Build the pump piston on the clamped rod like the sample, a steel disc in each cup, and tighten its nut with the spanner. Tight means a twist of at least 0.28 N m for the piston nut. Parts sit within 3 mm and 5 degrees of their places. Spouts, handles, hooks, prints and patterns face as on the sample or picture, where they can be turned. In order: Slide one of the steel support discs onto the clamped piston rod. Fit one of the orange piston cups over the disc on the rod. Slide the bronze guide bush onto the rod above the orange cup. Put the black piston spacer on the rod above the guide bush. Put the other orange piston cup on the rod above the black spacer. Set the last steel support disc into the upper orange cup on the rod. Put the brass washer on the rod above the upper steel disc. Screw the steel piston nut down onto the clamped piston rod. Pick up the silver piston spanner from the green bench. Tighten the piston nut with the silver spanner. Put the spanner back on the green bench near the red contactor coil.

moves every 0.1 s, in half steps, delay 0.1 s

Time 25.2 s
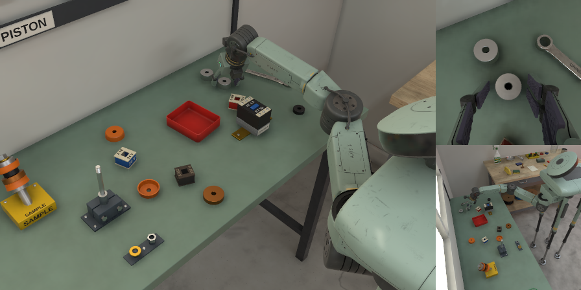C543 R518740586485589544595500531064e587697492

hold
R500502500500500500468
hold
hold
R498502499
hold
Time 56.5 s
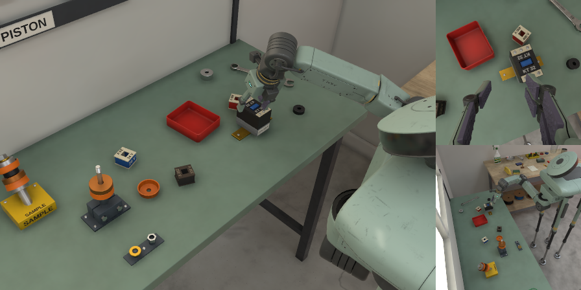C543 R538711521486591538594500535059e627689476

R582510573502522501500
R582510573503522499500
R583508575503522499500
R581508575500520500500
R578508571502520501500
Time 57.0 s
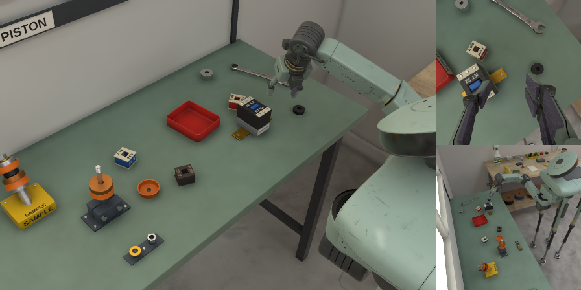C543 R561713541493591541599500516058e635692471

R568510560503522499500
R555512550503522499500
R541522540e504518502
R534538532500504500500
R525562522500502500500
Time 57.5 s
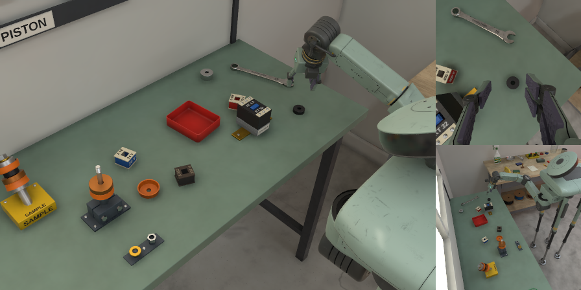C543 R575719554499591542600500502058e637696471

R512574512
R505562504
R500540500
R500516500
R500506500
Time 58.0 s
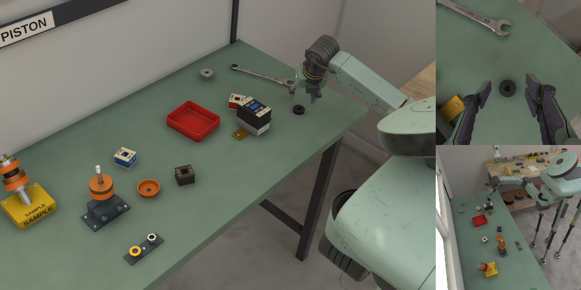C543 R577732555499591542600500502059e639703470

hold
hold
R498510499
R498520499
R498528499
R499530497
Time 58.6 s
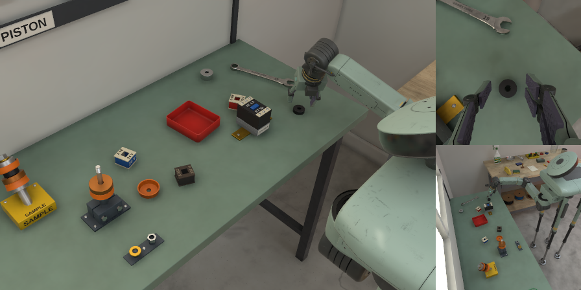C543 R577735555499591542600500502059e640705470

R499528497
R500522500
R499512502
hold
hold
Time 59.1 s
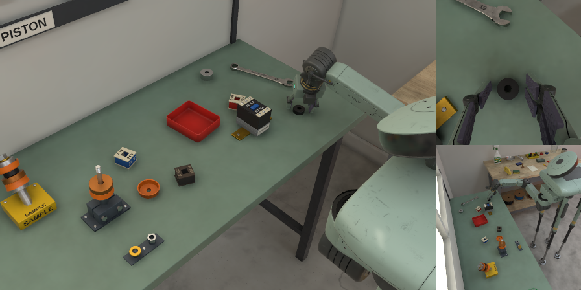C543 R577741555499591542600500502059e640708469

R501500498502500501470
hold
R500500500500500500500
hold
hold
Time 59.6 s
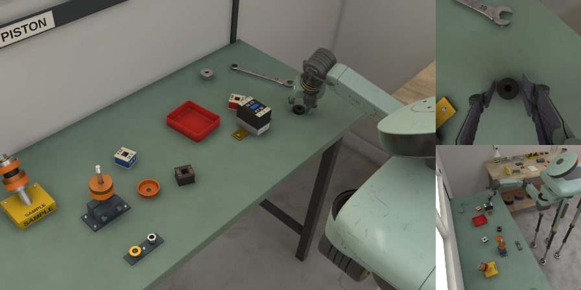C543 R576741555499591542600500502038e641708469

hold
hold
R500500500500500500494
hold
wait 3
R500486500
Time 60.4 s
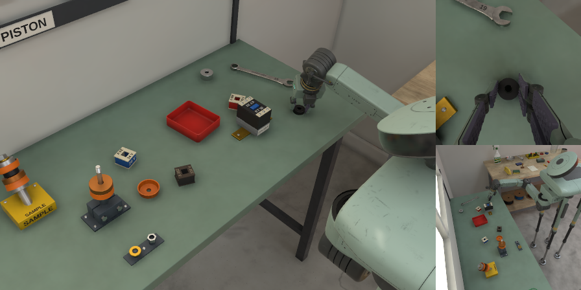C543 R576741555499591542600500502034e641708469

R500470500
R497442497
R491426492
R479430484
R469446476500498500500
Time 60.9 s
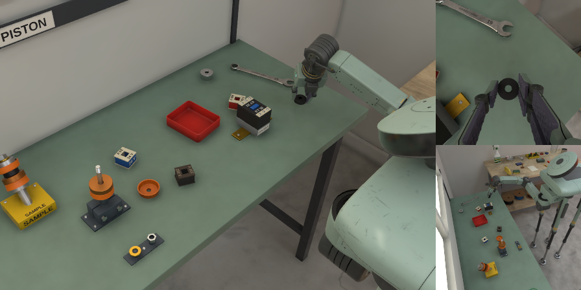C543 R575728554499591542600500502034e639702470

R459462469500490500500
R448472460500482500500
R433476449500478500500
R422478440500478500500
R415474435498478499500e475488517
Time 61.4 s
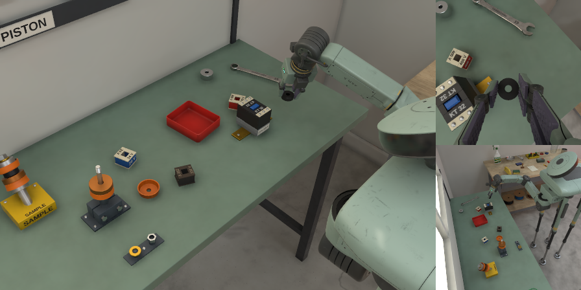C543 R561719543494590542599500515034e636696471

R414474432498478499500
R415476435500480500500
R415476435499480502500
R415476435499478502500
R416474433500478500500
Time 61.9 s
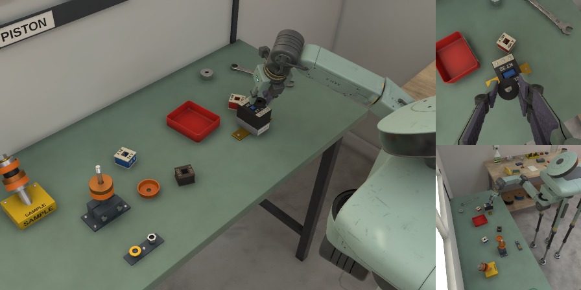C543 R535711523485590540593500536034e625690477

R414474432500478500500
R415474435497478501500
R413476434497478501500
R414476432500478500500e435480519
R416476433500478500500
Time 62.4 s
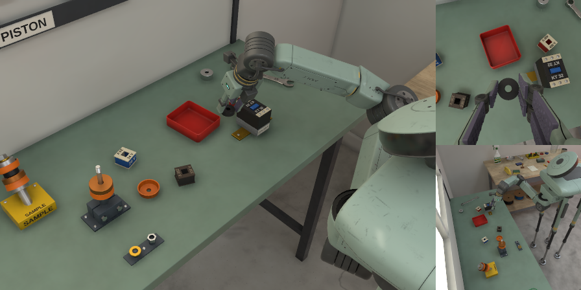C543 R512704505478591536584499554034e609683482

R415474435499480502500
R415474435499480502500
R416476433500478500500
R414476432500478500500
R416476433499478502500
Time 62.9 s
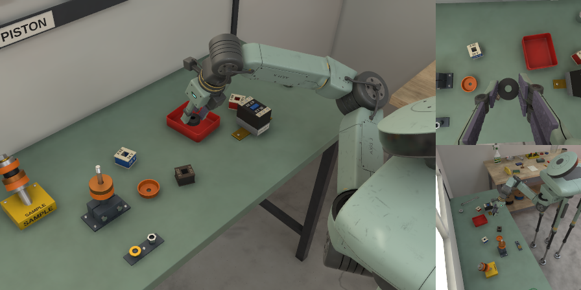C543 R491698489472591531573499568034e593676484

R414474432499478502500
R416476433500478500500e416484492
R416478433502476501500e406504496
R417480435501476503500e404516495
R418488438499486502500e409504484
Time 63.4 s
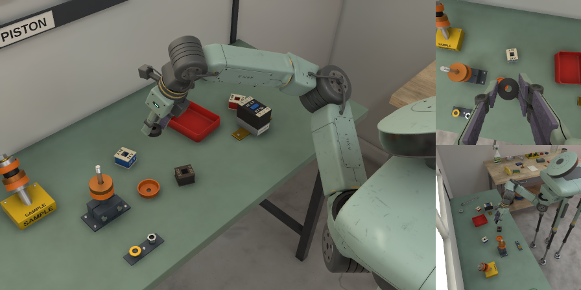C543 R466691469465591524556499583034e565673482

R417496435e414488471
R418504433e418484464
R418510433e417494461
R429514443e420516469
R448516460e438526482
